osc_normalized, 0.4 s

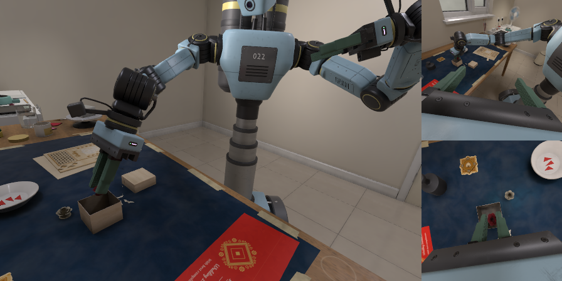R 638 -393 80, 35 -30 -89, -63 -78 1, 19. L 448 82 360, -22 -90 -37, -96 27 -10, 110. Camera 1006 -174 332, -93 1 -36, -2 100 6

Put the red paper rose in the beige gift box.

[0.068, 0.003, -0.014, -0.010, -0.001, -0.025, 0.68, 0.000, 0.000, 0.000, 0.000, 0.000, 0.000, -1.00]
